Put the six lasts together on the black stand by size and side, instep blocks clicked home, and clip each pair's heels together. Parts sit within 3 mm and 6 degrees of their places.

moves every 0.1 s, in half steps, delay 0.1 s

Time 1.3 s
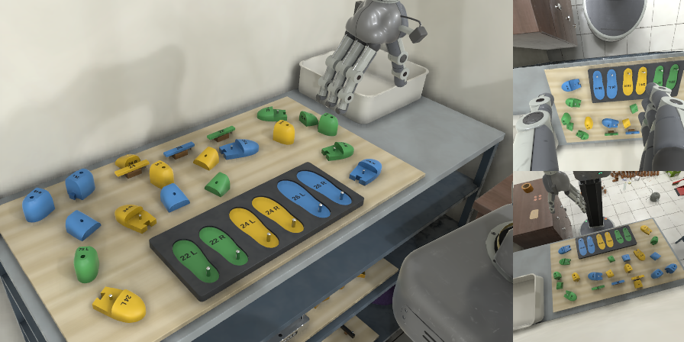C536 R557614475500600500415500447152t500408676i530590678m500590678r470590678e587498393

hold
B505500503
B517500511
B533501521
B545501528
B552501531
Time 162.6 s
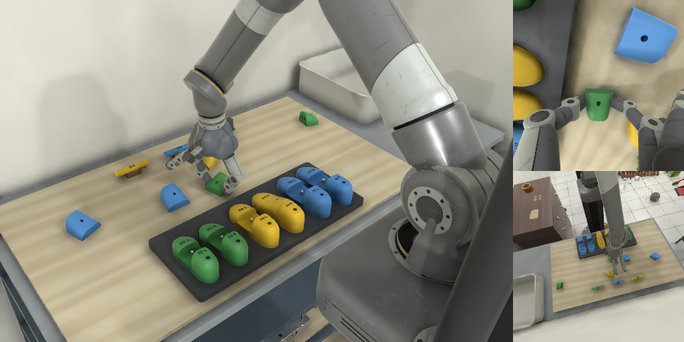C536 R480688491505600507419500558039t500468675i530627655m500531677r470618663e525545442

R499450496500506500500
R497434473500522500500
R492434448500542500500
R488440426500560500500
R487452416500570500500
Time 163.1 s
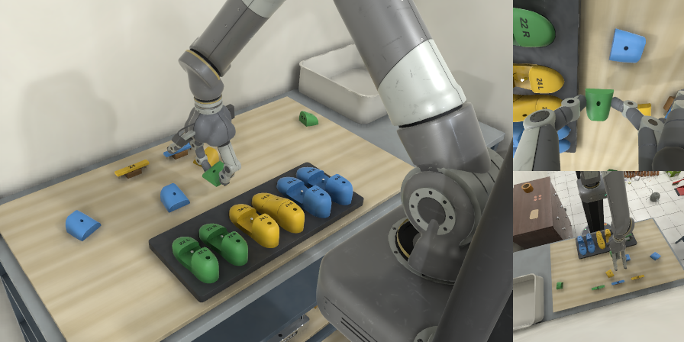C536 R479674483506600506434499575039t500468675i530627655m500531677r470618663e527537433

R487462410498574500500
R485468406498578500500
R485476406498578498500
R485480406498578498500
R485486408498578500500
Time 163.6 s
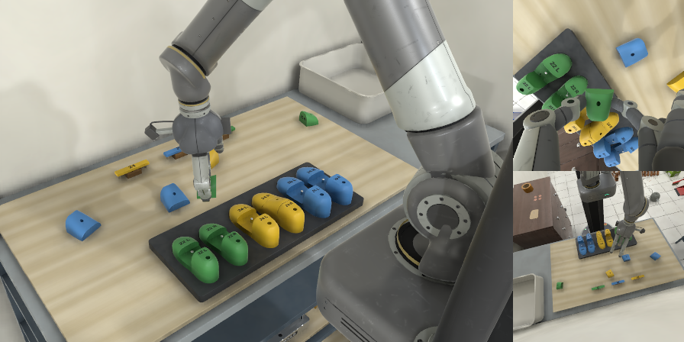C536 R476665458509600500501500600039t500468675i530627655m500531677r470618663e526528415

R487490408498578500500
R487500406498578500500
R487512410500574500500
R491532429500558500500
R492548454498540500500
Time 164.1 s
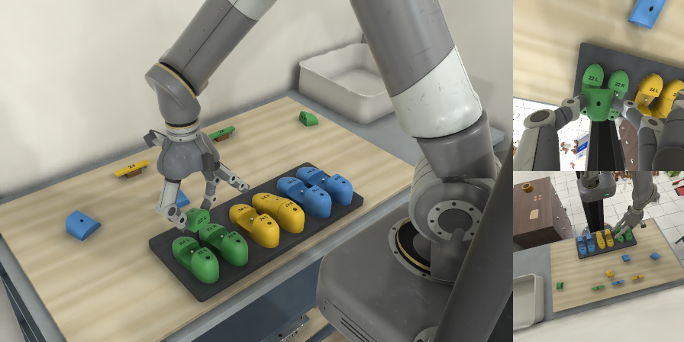C536 R472665432506600494567500574039t500468675i530627655m500531677r470618663e526525402

R498552479498520500500
R499544494e477518516
R500524500
hold
R500500500
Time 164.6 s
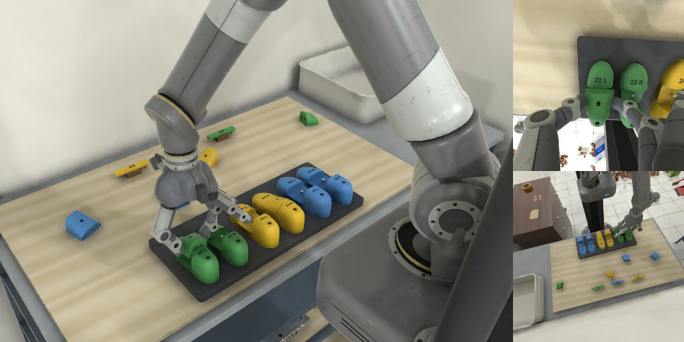C536 R471676428506600493576500565039t500468675i530627655m500531677r470618663e520529403

hold
hold
R503500496500502500500
R505502495500504500500
R505506497
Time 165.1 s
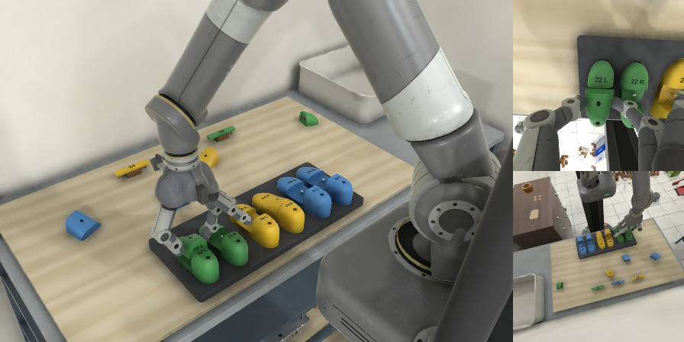C536 R472676427506600493577500564039t500468675i530627655m500531677r470618663e520529403

R502510498
R500512498
R500510498
R500510500
R502510500
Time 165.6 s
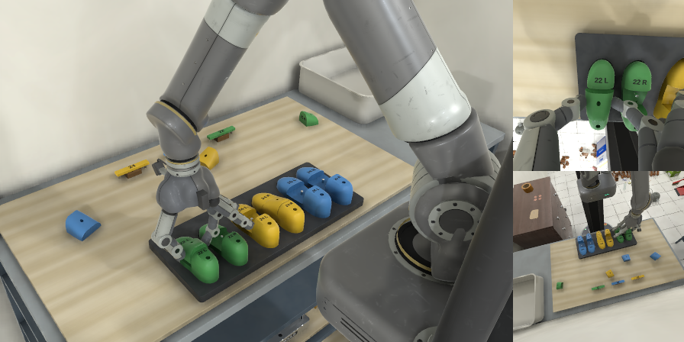C536 R472679427506600493577500564039t500468675i530627655m500531677r470618663e518530403

R500510500
R500510500
R500510500
R502510500
R502512500
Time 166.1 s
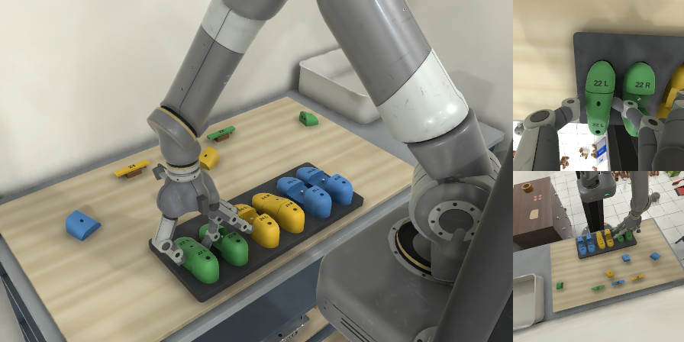C536 R472681427506600493577500564039t500468675i530627655m500531677r470618663e517531404

R500516500
R500520500
R502524500
R502528500
R498502502500500500500
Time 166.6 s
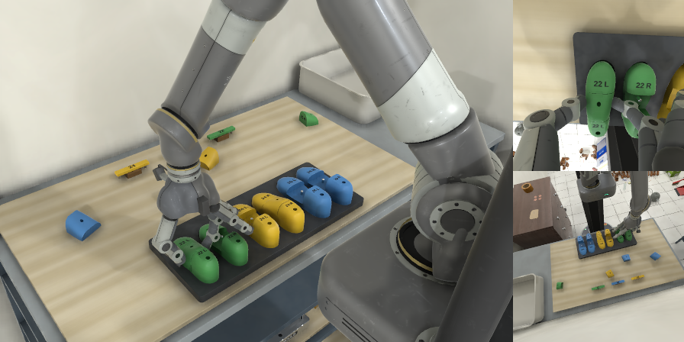C536 R472682427505600493577501564039t500469675i530627655m500531677r470618663e516531404

Rt500530489r500508493
Rt500531488
hold
Rr500503497
hold
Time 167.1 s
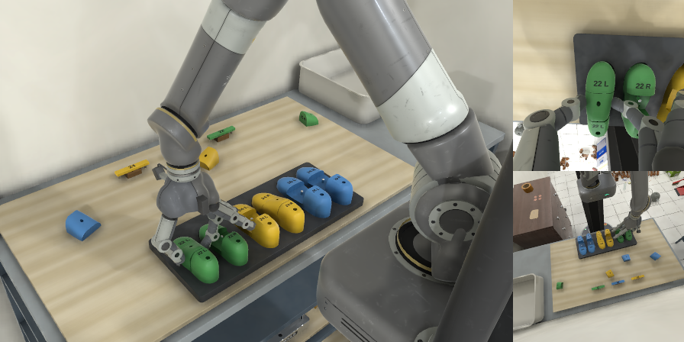C536 R472682427505600493577501564039t500468675i530627655m500531677r470625656e516531404

Rt500528490m500452477
Rt500513497m500476493r500501499
Rt500499500m500500501
Rt500498500m500501500
Rt500497500m500502500
Rm500501500
hold
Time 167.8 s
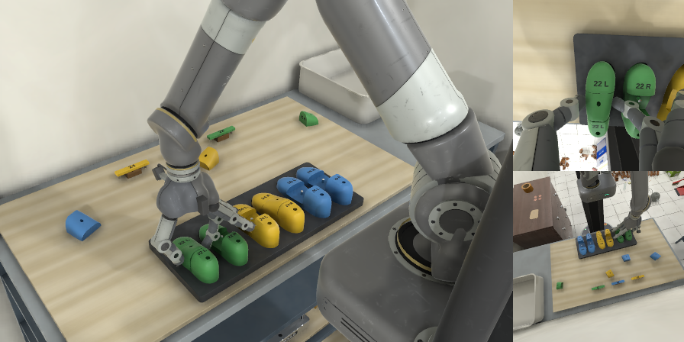C536 R472682427505600493577500564045t500465675i530627655m500534677r470623658e516531404

hold
R500474500t500499500m500501500
R498450502500496500500t500492500i500499501m500509500
R487436506502476500500m500508500
R471440511502454500500t500492500r500501499
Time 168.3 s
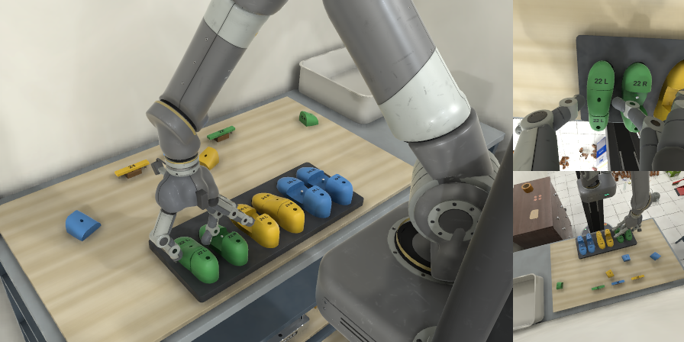C536 R472677427505600493576501565049t500463675i530626655m500536678r470623658e520529403

R454458516502430502500i500499501
R445480520502414502500r500502498
R443494524502408502500
R441498523501408504500
R441502523501408506500
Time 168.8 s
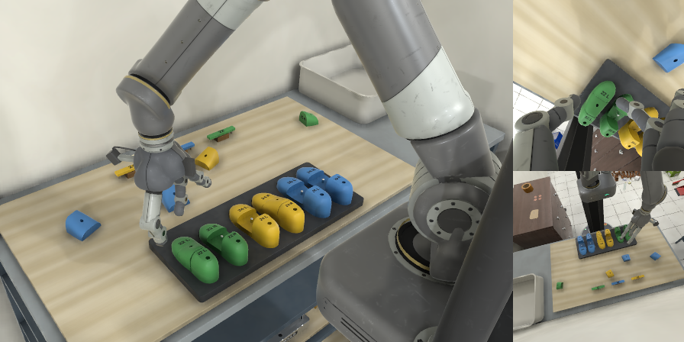C536 R459667432506600499519500598063t500456675i530625657m500542678r470623659e520529405

R443504524501406506500
R443506524499406506500
R443506524497408506500
R442506526497408506500
R442508526497408504500
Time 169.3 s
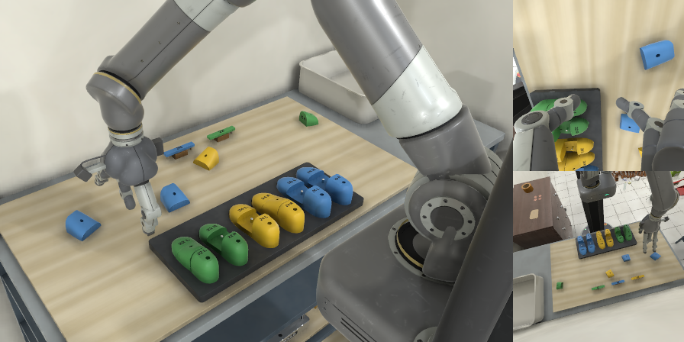C536 R443668438501600501435500576063t500456675i530625657m500542678r470623659e515536415

R441510523497408504500
R441512523497408504500
R442510526496408501500
R445510524496410501500
R445512522496414499500e472566541
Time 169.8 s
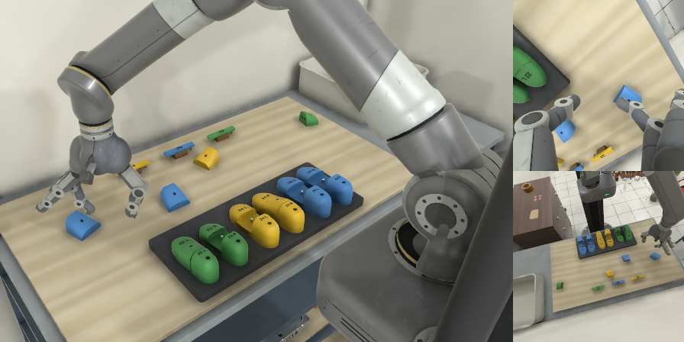C536 R427671445500600497400500498063t500456675i530625657m500542678r470623659e508549428

R445512522498416500500e467572534
R447514522498418500500
R447514521498420500500
R454510516498432498500
R469508512500448498500
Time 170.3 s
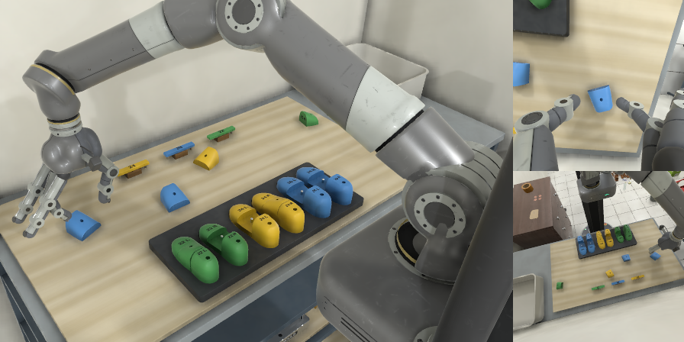C536 R412674451505600495432499426063t500456675i530625657m500542678r470623659e498569435

R482504507500470500500
hold
hold
R500532500
R502560500500500500500
